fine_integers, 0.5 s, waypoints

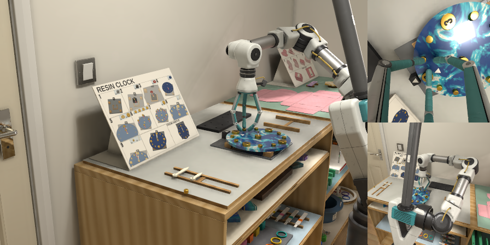R 495 77 895, 1 0 -100, -59 80 -1, 24, tips 0 -18 198, 16 9 199, -16 10 200. Base. Camera -316 1467 1418, 60 -74 -30, -78 -63 0
49506,7742,89468,-9800,29727,-66,2406,0,-1755,19802,1632,928,19950,-1624,981,19972,0,0,0

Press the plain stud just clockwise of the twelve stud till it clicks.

50383,6650,92468,-9843,29836,-2,2576,0,-2030,20089,1692,1004,19943,-1629,1002,19925,-20,31,0
